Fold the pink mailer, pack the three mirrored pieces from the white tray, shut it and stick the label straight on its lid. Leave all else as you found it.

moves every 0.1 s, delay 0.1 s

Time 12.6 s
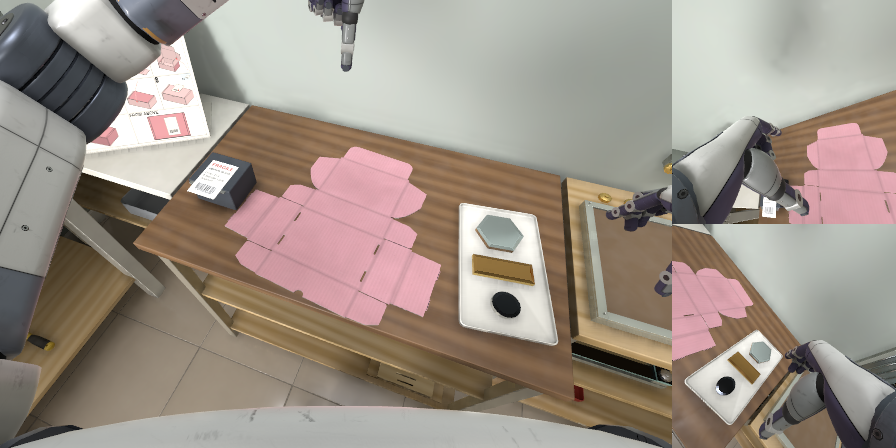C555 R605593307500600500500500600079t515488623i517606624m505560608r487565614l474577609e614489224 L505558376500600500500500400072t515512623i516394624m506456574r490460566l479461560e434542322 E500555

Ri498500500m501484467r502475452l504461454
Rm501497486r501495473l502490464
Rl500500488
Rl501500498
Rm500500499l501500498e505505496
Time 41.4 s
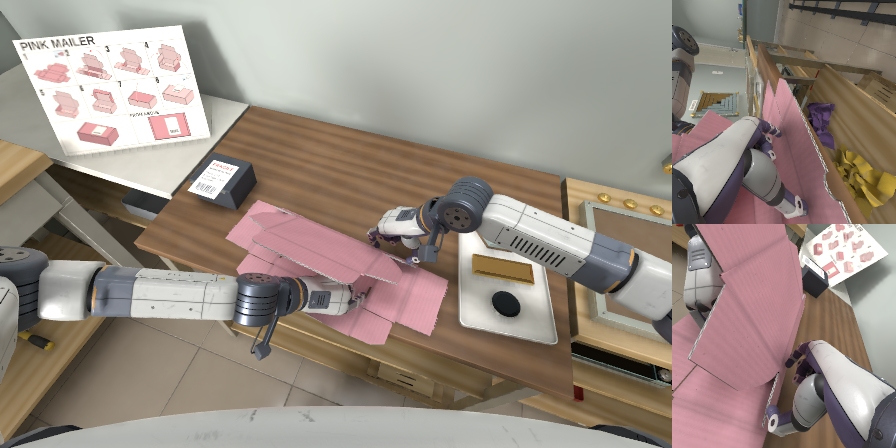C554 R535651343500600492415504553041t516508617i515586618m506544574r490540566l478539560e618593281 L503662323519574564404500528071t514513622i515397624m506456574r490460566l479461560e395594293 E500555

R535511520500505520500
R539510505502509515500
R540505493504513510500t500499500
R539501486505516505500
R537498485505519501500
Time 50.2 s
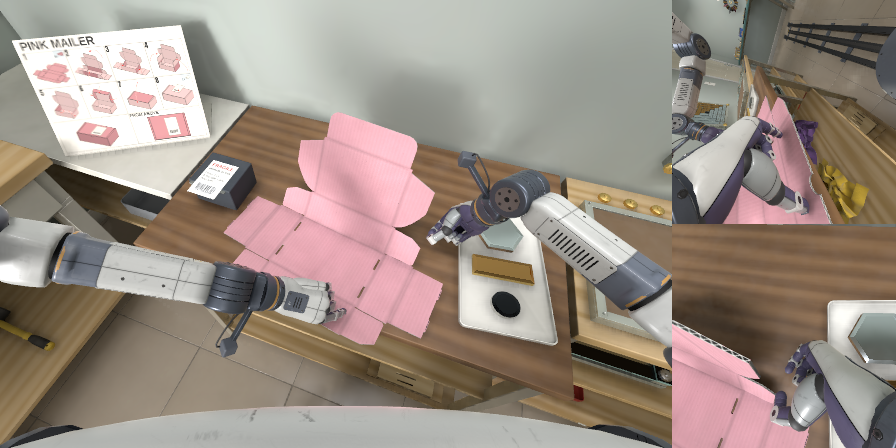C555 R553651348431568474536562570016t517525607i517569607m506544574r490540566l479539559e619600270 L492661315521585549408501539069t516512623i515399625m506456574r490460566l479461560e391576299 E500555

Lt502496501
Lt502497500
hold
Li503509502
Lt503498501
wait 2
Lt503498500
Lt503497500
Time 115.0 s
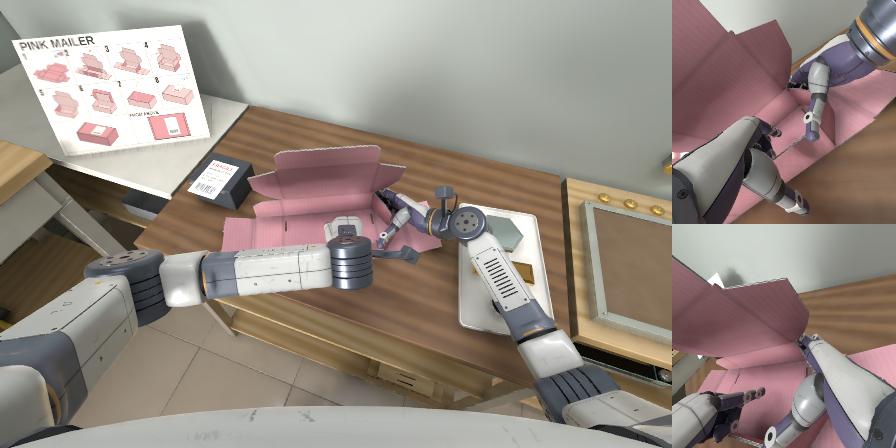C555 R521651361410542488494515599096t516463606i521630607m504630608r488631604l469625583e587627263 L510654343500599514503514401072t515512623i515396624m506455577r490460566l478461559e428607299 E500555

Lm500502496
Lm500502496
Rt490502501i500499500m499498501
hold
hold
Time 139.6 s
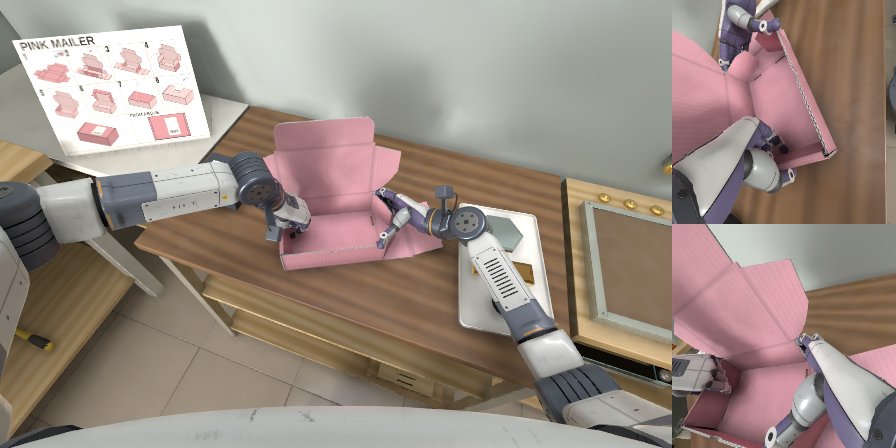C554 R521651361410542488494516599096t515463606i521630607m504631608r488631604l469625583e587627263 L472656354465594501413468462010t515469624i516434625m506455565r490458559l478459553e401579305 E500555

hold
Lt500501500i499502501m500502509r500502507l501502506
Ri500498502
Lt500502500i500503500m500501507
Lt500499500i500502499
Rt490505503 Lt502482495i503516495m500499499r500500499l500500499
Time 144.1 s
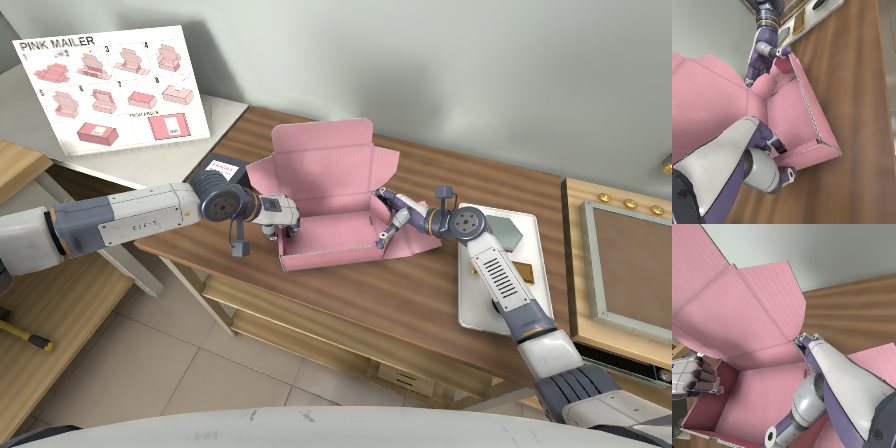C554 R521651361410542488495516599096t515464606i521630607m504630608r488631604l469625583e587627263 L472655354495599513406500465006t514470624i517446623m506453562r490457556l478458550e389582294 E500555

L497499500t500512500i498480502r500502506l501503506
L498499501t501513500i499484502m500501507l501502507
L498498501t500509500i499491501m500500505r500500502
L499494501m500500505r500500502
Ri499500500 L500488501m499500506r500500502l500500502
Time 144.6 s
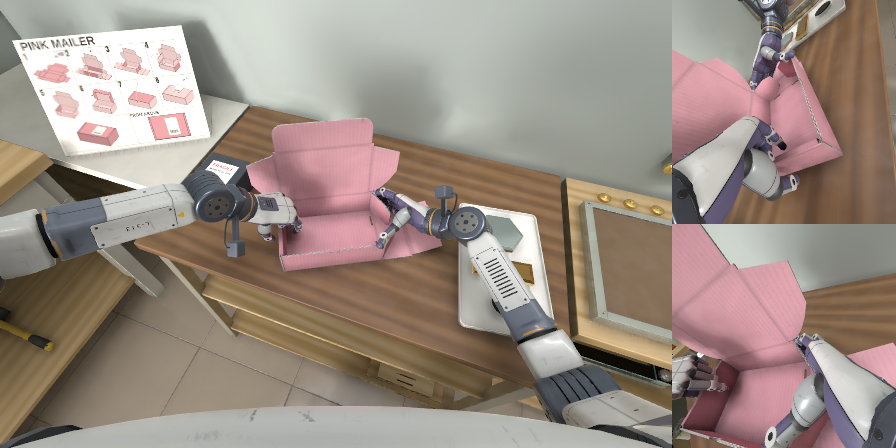C554 R521651361410542488495516599096t515464606i521630607m504631608r488631604l469625583e587627263 L471653353498599514406503465027t515482624i515425625m507456569r490459562l479461558e387581293 E500555

L501484501r500500502
L500484501m500500502r500500502
L500487501t500499500
Rm499500500 L500492501
Ri500499500
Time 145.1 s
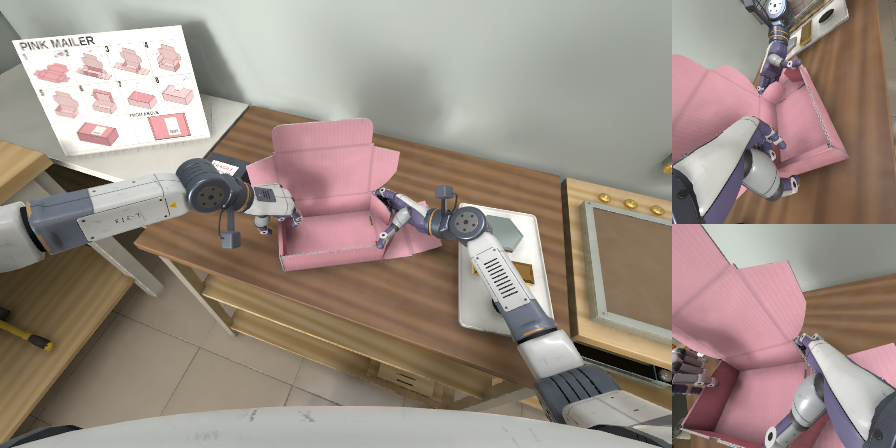C554 R521651361410542488494516599096t515464606i521630607m504631608r488631604l469625583e587627263 L471646353498599514406504465028t515483624i515423626m506456575r490459565l478461560e386579292 E500555

hold
hold
R500501503496500500500i501500500 L509488501500499500500
R502497506490500499500 L520476501500498500500e506491511
R510494509490499499500 L532481503
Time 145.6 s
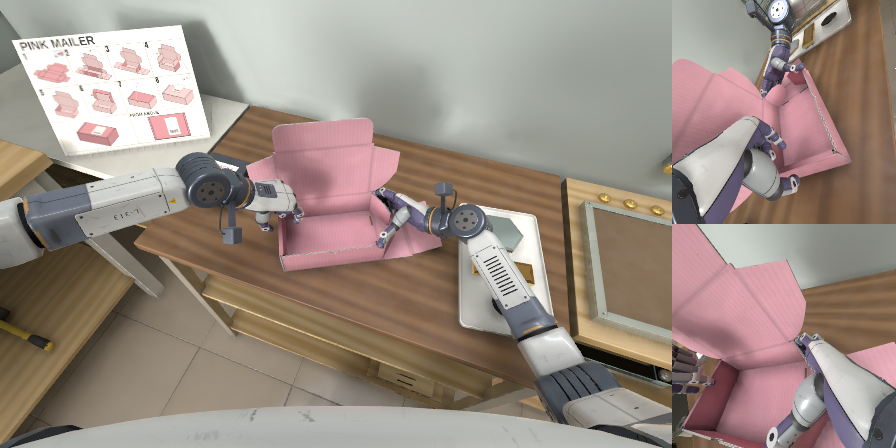C554 R521650361410542486495521598096t510464606i521629607m504631608r488631604l469625583e588627264 L474642353499599514407504464028t515482624i515424626m506456575r490459565l478461560e386578293 E500555

R519493509492499498500t497502501 L538497504
R521497505501498493500t507498499 L530518503
R519503499510496487500t510497498 L516534502e518530500
R517507495514495484500 L505544500e514541488
R517507495515495484500 L500543499e512542483
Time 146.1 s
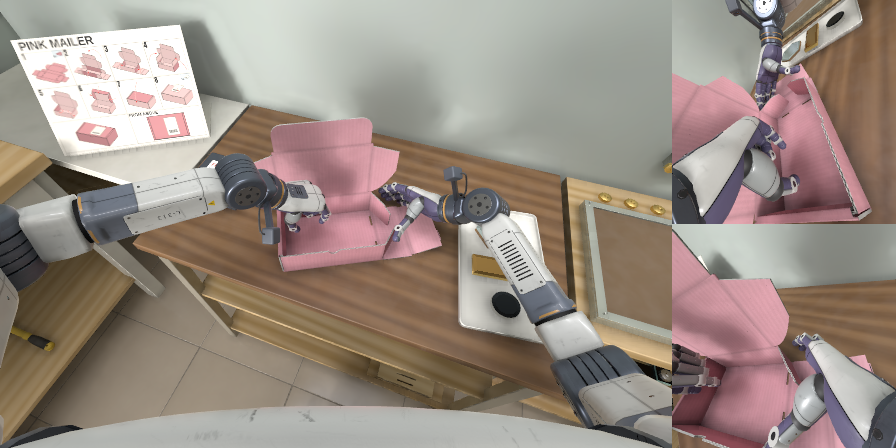C555 R530650363418554483494521598096t512465606i521630607m503631608r488631604l469625583e593622268 L487648354498599513407503463028t515482624i515424626m506456575r490459565l478461560e395583299 E500555

R517507495515495484500 L499532499e508528487
R518508495514495483500t501499500 L500521500
R517507495514495484500 L501512501
R516507495514495485500 L500510499
R510505497509497491500 L499509499
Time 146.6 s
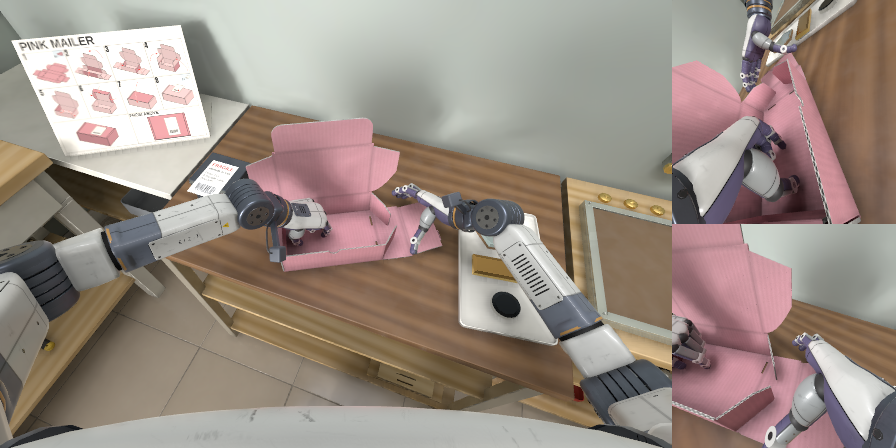C554 R541655361441581496486495599096t515464606i521630607m503631608r488631604l469625583e602620261 L487660355498599514407503463029t514483624i515424626m506456575r490459565l478461560e400596295 E500555

hold
R500502502 Lt502499501
R500502502499500500500
Lt502498501
Rt500502503i499497504m500492503r500498501 Lt502498501
Rt502509509i497490510m500461507r499481508l501492508
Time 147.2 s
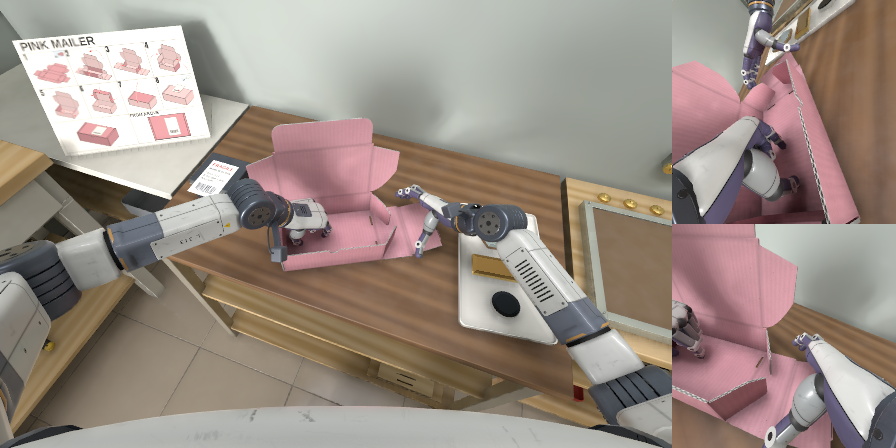C554 R543656361443582498485493599096t515464606i521629607m503630608r488631604l469625583e602620261 L488660355497599514407503463029t514483624i515424626m506456575r490459565l478461560e401596295 E500555

Rt502516513i495483514m501428491r500435504l504462522 L498509500
Rt500520513i495483511m502426467r502418477l508426509 Lt503498500
Rt500516509i496484508m503453460r503434454l509424472
Ri498490504l505453458
Rt499504501l503486469
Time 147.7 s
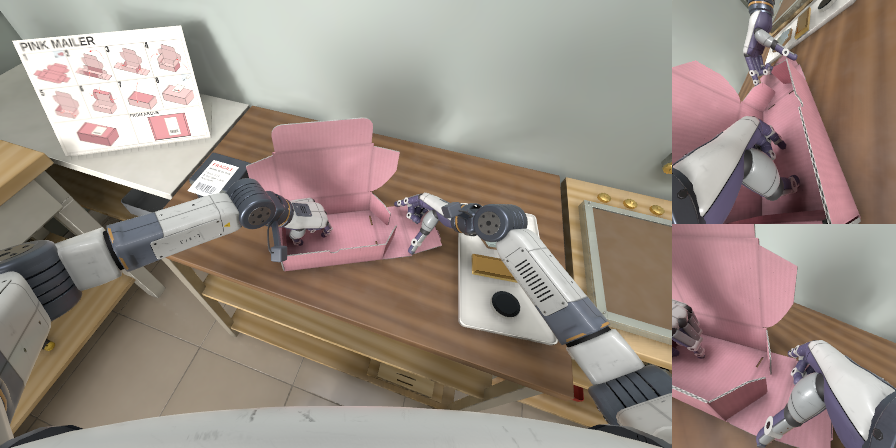C554 R543656361443582498485493599076t516485622i515607623m506546579r489543578l478542582e602620261 L488660355497599514407503463028t515483624i515424626m506456575r490459565l478461560e401596295 E500555

Rr500499494l500499488
R498501502500500499500t499506501i500495501r500500498l501500495 Lt503497501
R489501503500500498500t499510502i500495501
R480502505500500497500i500496500
R474502503501500496500 Lt503497500
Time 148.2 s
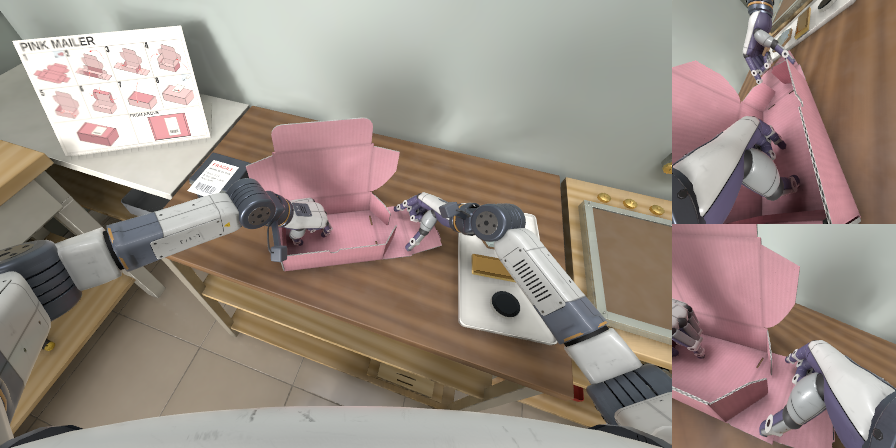C554 R541656361445583498485493599063t515492624i515597626m506544574r490540566l479539560e601620262 L487660355497599514407503463028t515483625i515424626m506456575r490459565l478461560e400596295 E500555

R473502500501500495500t500502500
R473502498500500494500
R472502497500500493500t500499500
R472501497501500493500t501499500
R471502497501500493500t502505501i500503500r500500499
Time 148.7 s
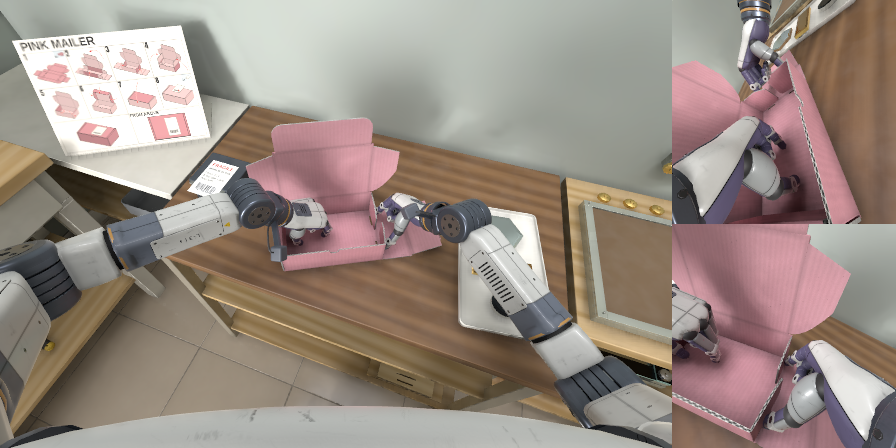C554 R526656360454589499484493598056t512497624i514593627m506544574r490540566l479539560e591625265 L487660355497599514407502463029t515483625i515424626m506456575r490459565l478461560e400596295 E500555

R469502497501500493500t504518501i501491501m500500497r500500497l500500498 Lt503496500
R471502497501500494500t504528500i502479502l501500497
R483501499500500496500t503526498i502475500m500500497r500500497
R494501500t502511499i501486498m500500497r500500497l501501497
Rt501494501i500502498m500500497r500500497 Lt502497500
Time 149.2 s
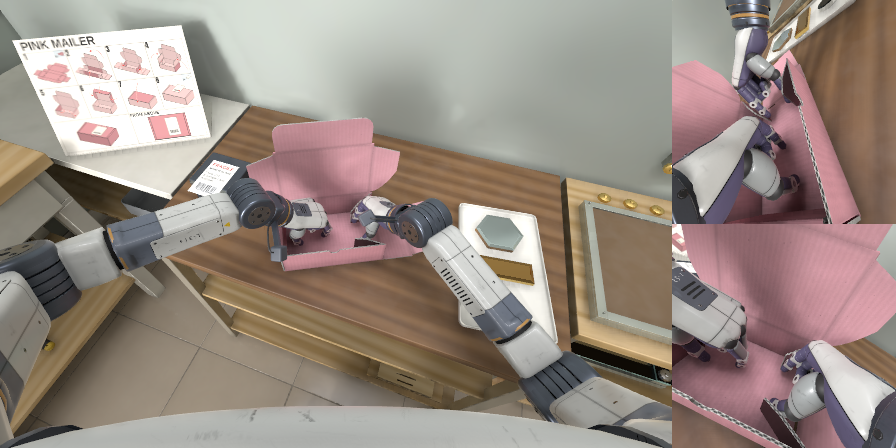C554 R515657359463593500484493598021t515523625i516575629m506544571r490540563l479539557e583627267 L488660355497599514407503463028t515482624i515424626m506456575r490459565l478461560e401596295 E500555

Rt500480501i499517499m500500497r500500497l500500498
Rt500478501i499521500m500500497r500500497l500500498
Rm500500497r500501498
Ri500508499m500500499l500501499
Rt500496499m500500501r500501501l500501500
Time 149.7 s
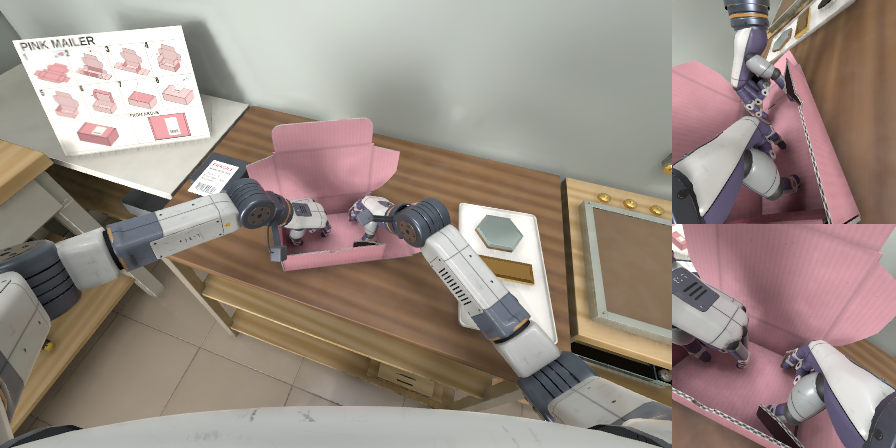C554 R514657358463593500484493598044t515506626i515588627m506544567r490540559l479540554e583627267 L487660355497599514407503463028t515483624i515424626m506456575r490459565l478461560e401596295 E500555

R501502503t500497499i500503499m500500502l500500501
Rt500496499m500500502r500500502l500500502
Ri500504500m500500502r500500502
R500501502m500500503r500500502l501499502
Rt500497500r500500502
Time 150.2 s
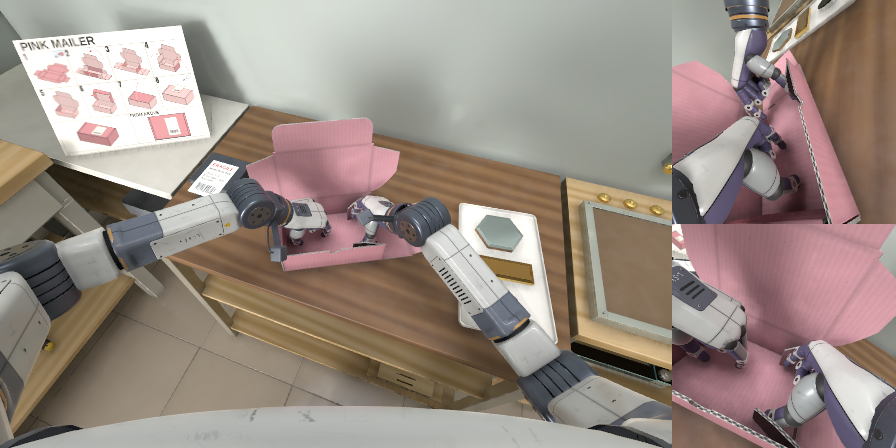C554 R515657359463593500484493598051t516502625i515592626m506544569r490541561l478540556e583627267 L487660355497599514407503463028t515483624i515424626m506456575r490459565l478461560e401596295 E500555

Rm500500502l501499502
Rm500500502r500499502
R509501502500500502500t500498500i500502500l500500501
R524502503499500506500t500497500i500504500m500500502r500500502l500500501
R540504505498500510500t500495499i500505499m500500502r500500502l500500502
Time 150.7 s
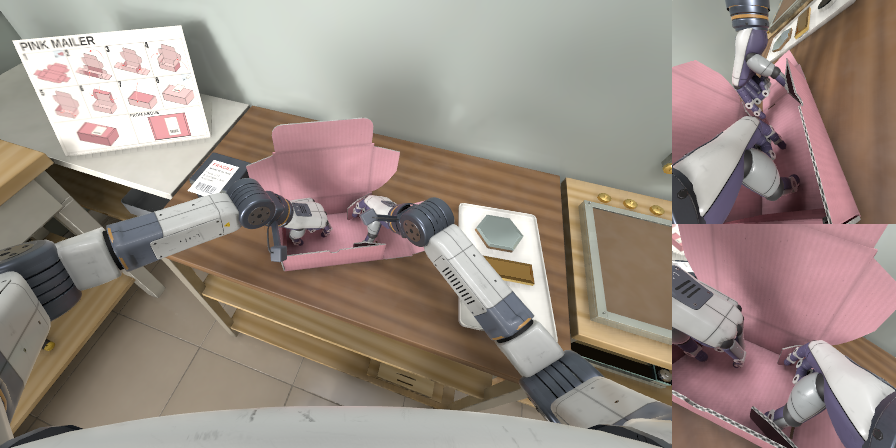C554 R519657359460592500484493598054t515499625i515595626m506544572r490540564l479539558e587626266 L488660355497599514407503463028t515482624i515424626m506456575r490459565l478461560e401596295 E500555

R550504506498499512500i500504499
R543502506499500511500t500495499i500503499
R522501504t500498500
Lt503496500
R499501501
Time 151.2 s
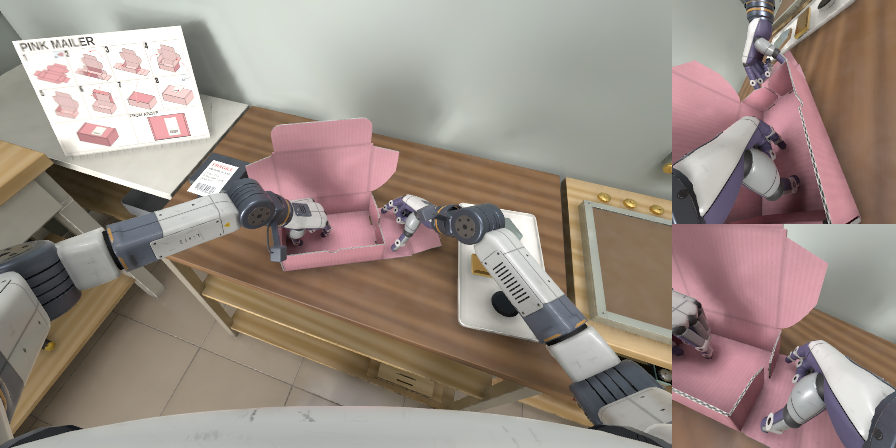C554 R534658361447585498485492598062t515494624i515599625m506544574r490540566l479539560e597622263 L487660355497599514407502463028t515483624i515424626m506456575r490459565l478461560e400596295 E500555

hold
hold
hold
hold
R516498502499500503500t500512500i500488500
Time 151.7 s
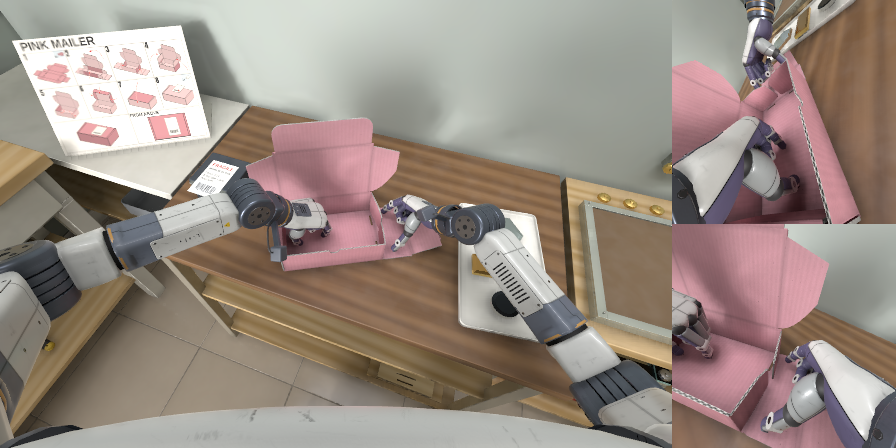C554 R534658361448585498485492599062t515494624i515599625m506544574r490540566l479539560e598622263 L487660355497599514407503463028t515483624i515424626m506456575r490459565l478461560e400596295 E500555

R532495502499500505500
R534494502498500504500t500511500i500489500
R524495501497499502500t500511500i500489500
R519495502497499501500t500512500i500489500
R519496502498499501500t500507500i500494500l500500499
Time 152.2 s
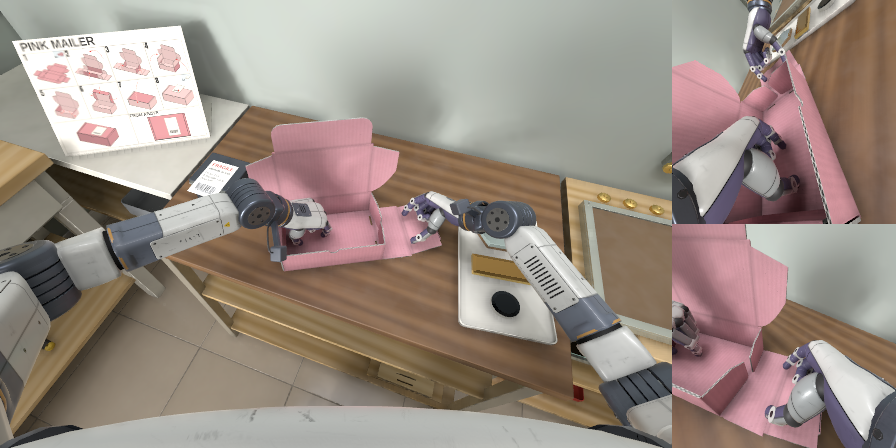C554 R547655360443582495484495599038t515510625i515582626m506544574r490540566l479539560e605618261 L487660355497599514407503463028t515483624i515424626m506456575r490459565l478461560e400596295 E500555

R521497503498499501500t500501500i500497500l501500500
R521498504t500502500i500498500l501500500
R520498505498500501500i500494499l500500501
R519499505497499501500t501515497i502484497m500500498r500500498l500500498
R520500506497499500500t500505499i500496499m500499500r499500500l499500500
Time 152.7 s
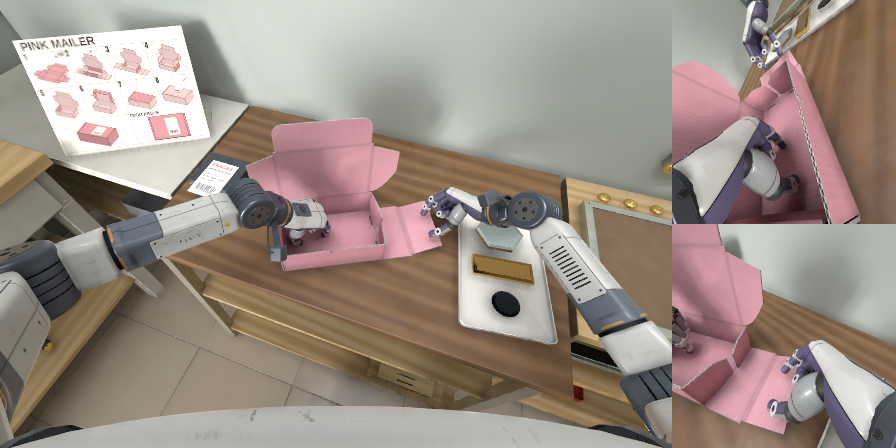C554 R558652362442581492483498599027t515517625i515574625m506544574r490540566l479539560e609614262 L487660355497599514407503463028t515483624i515424626m506456575r490459565l478461560e400596295 E500555

R520501507497499500500t499498500i499505501m500500501r500500501
R520503507496498501500t499493501l500500501
R519506508494497501500
R514509508493497501500
R508512507492496501500
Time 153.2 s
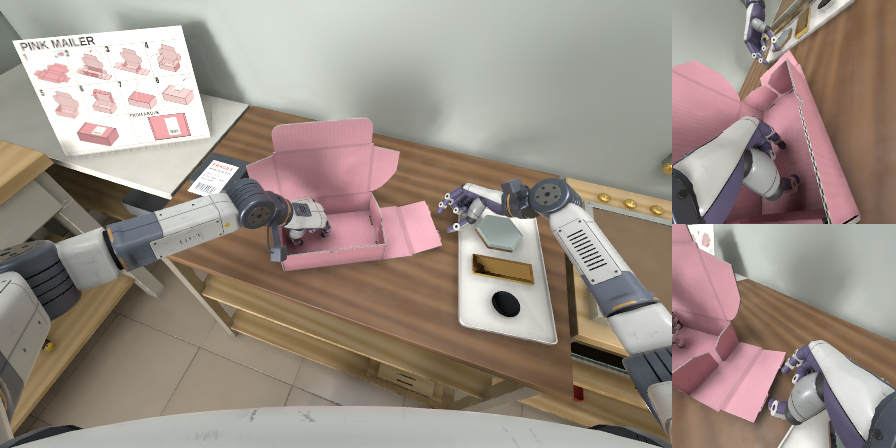C554 R568654364441579484480505598027t515518624i515576625m506544574r490540566l478539559e611611267 L487660355497599514407503463028t515483624i515424626m506456575r490459565l478461560e400596295 E500555

R500514504492496501500
R494514501492496500500
R494510500495497500500
R498504501
Lt502496501
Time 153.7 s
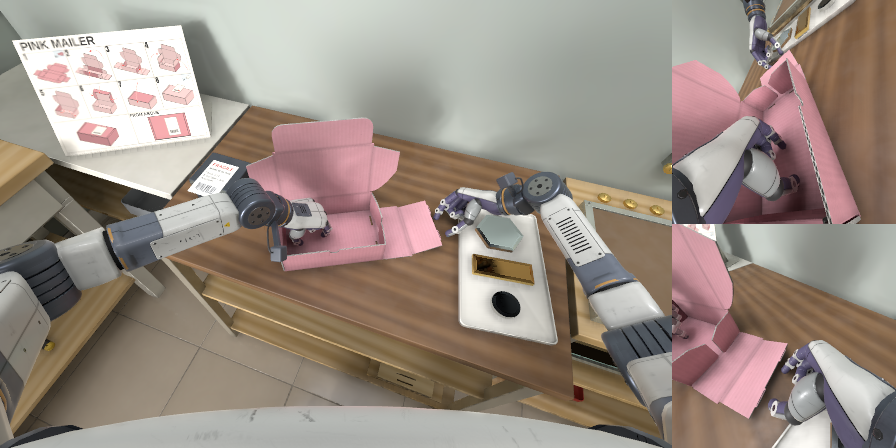C554 R568659364442576471473516595027t515517624i515576625m506544574r490540566l479539559e607610275 L487660355497599514407503463028t515483624i515424626m506456575r490459565l478461560e401596295 E500555

hold
R498501501
R489503500
R481503499
R480492498503498500500
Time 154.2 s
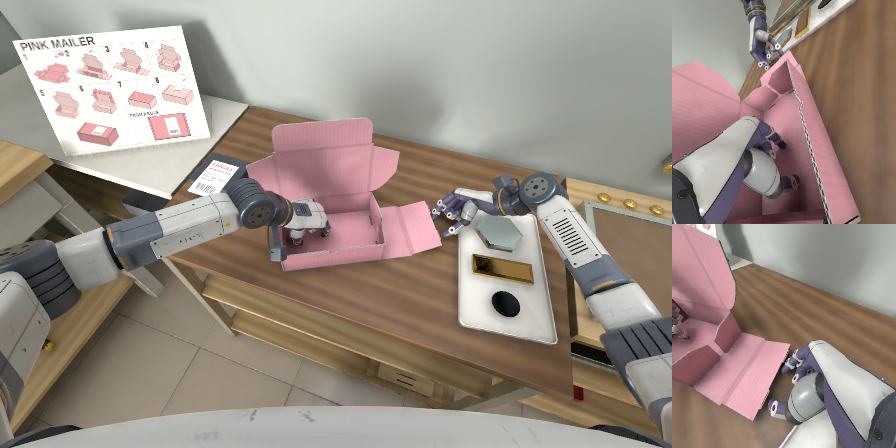C554 R565659364442576471473516595027t515517624i515576625m506544574r490540566l479539559e606611275 L487660355497599514407503463028t515483625i515424626m506456575r490459565l478461560e400596295 E500555

R484479498506496500500
R487472498508494499500
R487473498510492499500i501500500 Lt503496499
R487479497514488499500
R486483497519485499500
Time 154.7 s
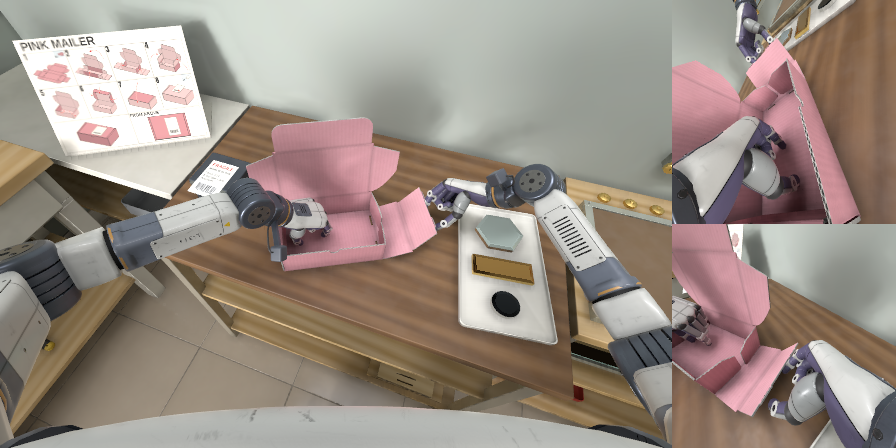C554 R557648362446581477464503593027t515517624i515576625m506544574r490540566l479539559e608611272 L487660355497599514407502463028t515483625i515424626m506456575r490459565l478461560e401596295 E500555

R485486496521484500500
R484486496521483500500
R483490497521483499500
R482492498521483499500
R482494498521483499500
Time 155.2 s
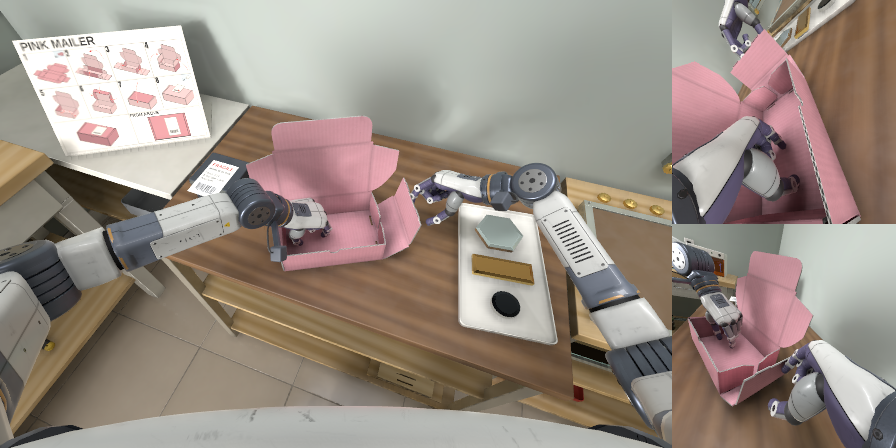C554 R549641361452588494438471573027t515517624i515576625m506544574r490540566l479539559e607613269 L487660355497599514407503463028t515483624i515424626m506456575r490459565l478461560e400596295 E500555

R481495498521483499500
R480497498521484499500
R478499498521483499500i500501500
R477501499521483499500
R477503499521484499500
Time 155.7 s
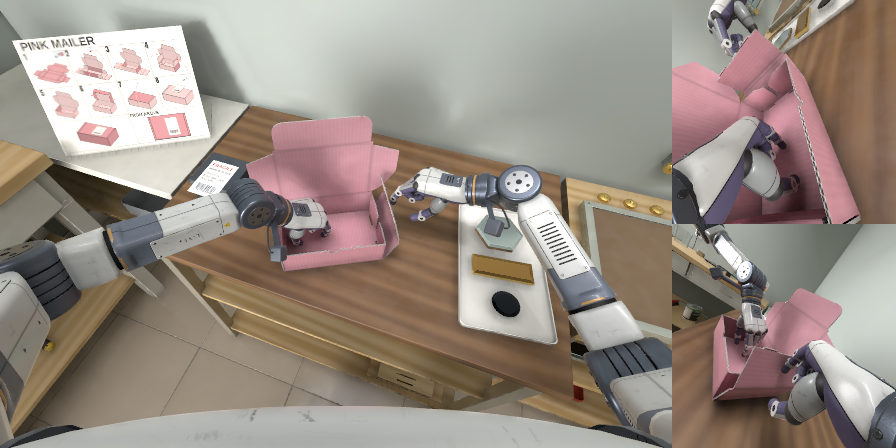C554 R537638360452586516419449530027t515517624i515576625m506544574r490540566l479539559e600617270 L487660355497599514407503463028t515483624i515424626m506456575r490459565l478461560e400596295 E500555

R475507499517487499500
R473510498512490498500
R476516499507494495500
R481521499502498491500 Lt502496501
R489521499498502483500
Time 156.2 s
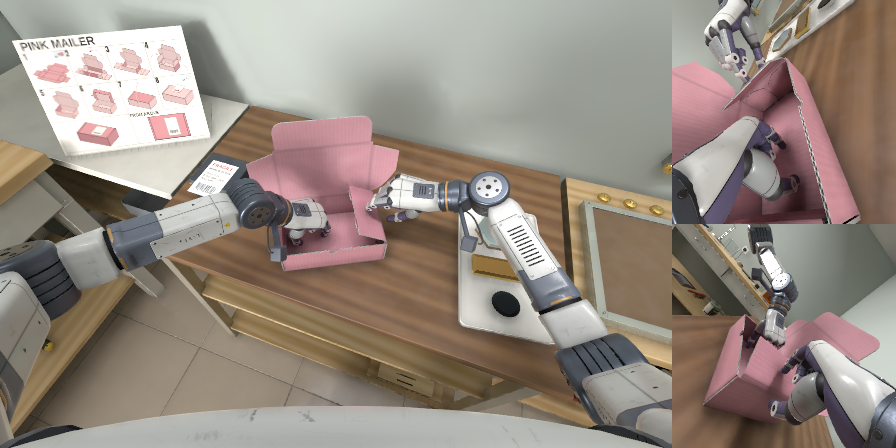C554 R525643359453585526413450506027t515517624i515575625m506544574r490540566l479539559e594620272 L487660355497599514407502463028t515483624i515424626m506456575r490459565l478461560e400596295 E500555

R496516500495504477500
R499510505492501476500 Lt503496500
R498506510490498476500
R498505509492499477500
R497507505495501478500
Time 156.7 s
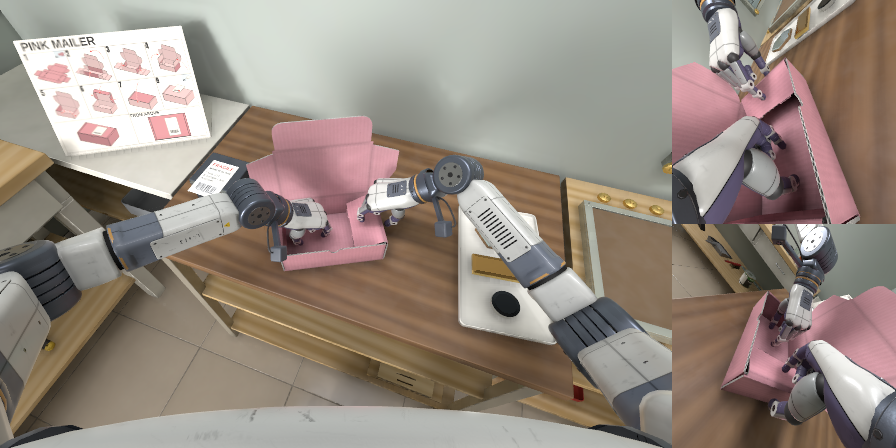C554 R525649360495599515401494511028t515517624i515577625m506544574r490540566l479539559e593613285 L487660355497599514407503463028t515482625i515424626m506456575r490459565l478461560e401596295 E500555

R497509502497502480500i500499500
R498509502498503481500i500499500
R498509502498503483500
R499510503498502486500i500498500
R500510502499501491500
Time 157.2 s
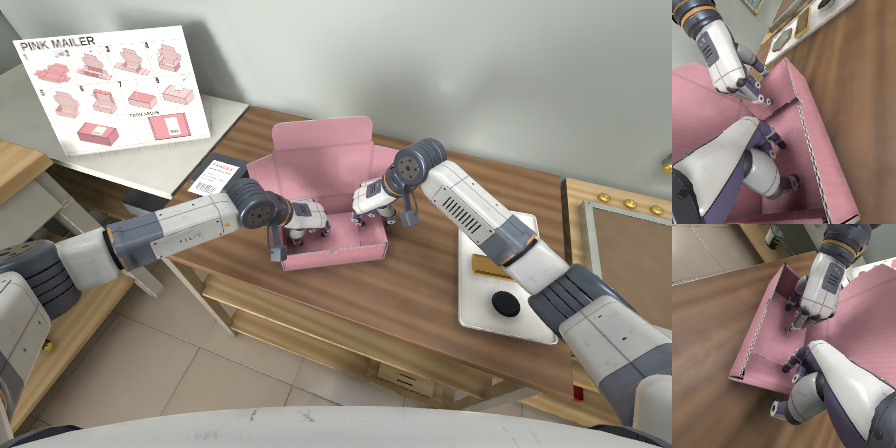C554 R524652360526596510404524514028t515517624i515577625m506544574r490540566l479539559e588609293 L487660355497599514407503463027t515482625i515424626m506456575r490459565l478461560e401596295 E500555

R501508502499500495500
Lt502497500
R501503502
hold
Lt503497500
Rt500505500i500500501
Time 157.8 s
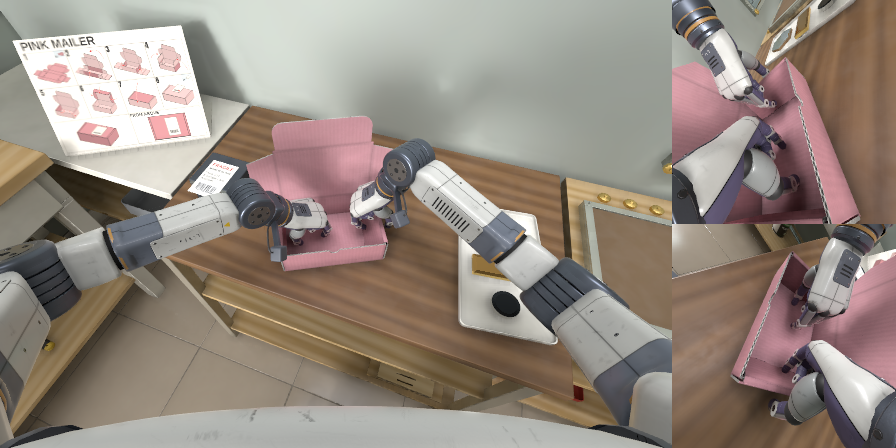C554 R525655360532594509406530514028t515517624i515576625m506544574r490540566l479539559e585609295 L487660355497599514407503463028t515482624i515424626m506456575r490459565l478461560e401596295 E500555

hold
Ri501500500
R501502501t500504500i500499499
hold
Rt500503500i500499500
Rt500503500i500500501 Lt503498500
R501501502500500501500t500503500
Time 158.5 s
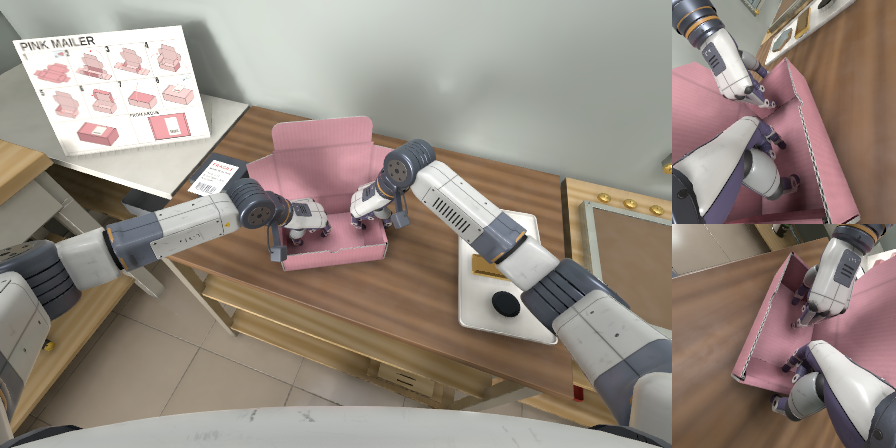C554 R525655360532594509406530514021t515524624i515578625m506544574r490540566l479539559e585609294 L487660355497599514407503463028t515482624i515424626m506456575r490459565l478461560e401596295 E500555

R502501502t500503500
R502502502500500502500t500503500i500499499
R502502502500500502500t500503500
Rt500503500
Rt500502499i500494499m500500499r500500499
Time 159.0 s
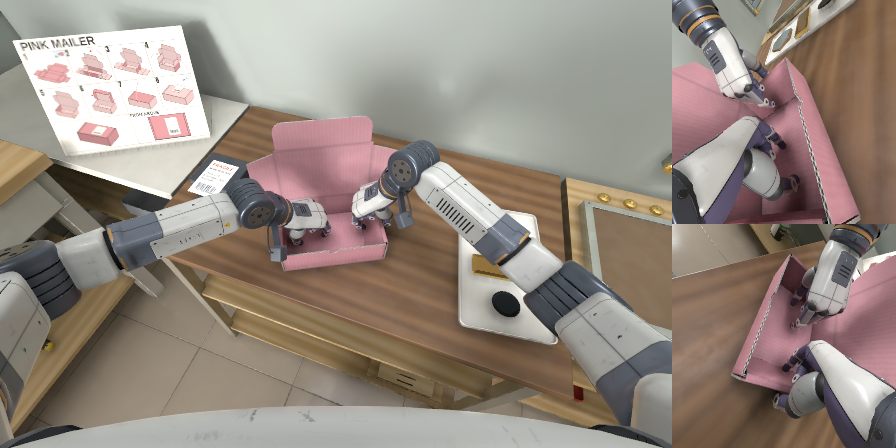C554 R525655360529595510405527514017t515529624i515579625m506544574r490540566l479539559e586609294 L487660355497599514407503463028t515483624i515424626m506456575r490459565l478461560e401596295 E500555

R501501502500500500500t500504499i501491500m500500498r500500498l500500499
Rm500500497r500500497l500500498
hold
R501501501t500504499i500493499
Rt500504499i500493499
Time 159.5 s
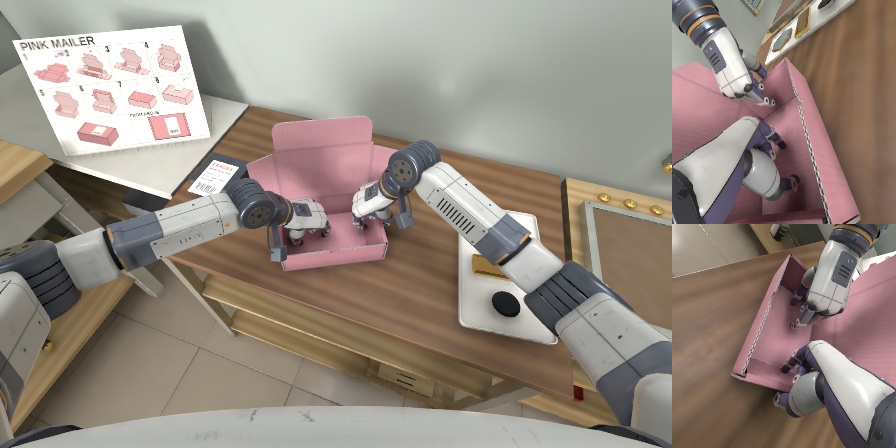C554 R525655360529595510405527514013t515532624i515575626m506544572r490540564l478539558e586609293 L487660355497599514407503463028t515483624i515424626m506456575r490459565l478461560e401596295 E500555

Rt500505499l501501499
Rt501506499i501492499m500499499r500501499
Rt501507498i501492498
Rt501509498i501490498m500500498r499501499l500500499
Rt501510497i501491498m500500498r499500499
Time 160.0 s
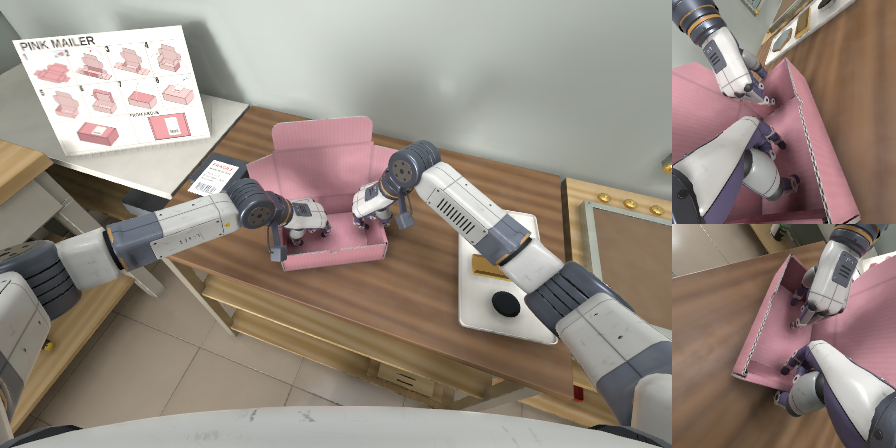C554 R525655360529595510405527514009t515533623i515571625m506544570r490541562l479540556e586609293 L487660355497599514407503463028t515483624i515424626m506456575r490459565l478461560e401596295 E500555

Rt502511497i501490499
Rt502512496i501489498m500500498r500500498l500500499
Rt502513496i501487498l500500498
Rt502515495i502486496m500500498r500501498
Rt502516495i502484496
Rt502517494i502483496
Rt502518494m500500499r500500499l501501499
Rt503519493i502481495m500500498r500501498
Rt503520493i502480495l500501499
Rt503521492i502479494
Rt503522491i502478493 Lt502497501
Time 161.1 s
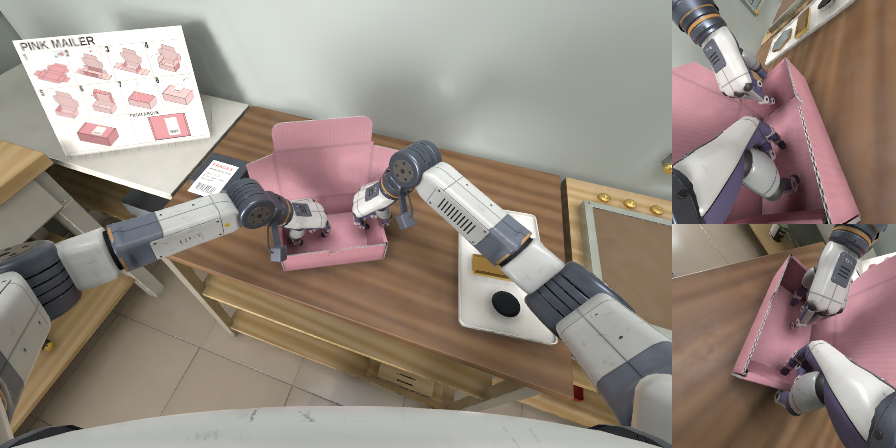C554 R525655360528595510405527514008t515534623i515570625m506544565r490542558l478541553e586609293 L487660355497599514407503463028t515483624i515424626m506456575r490459565l478461560e401596295 E500555

Rt504523491i503477493
Rt504524490 Lt503497501
Rt505525490i504476493
Rt504525489i504476492
Rt504526488
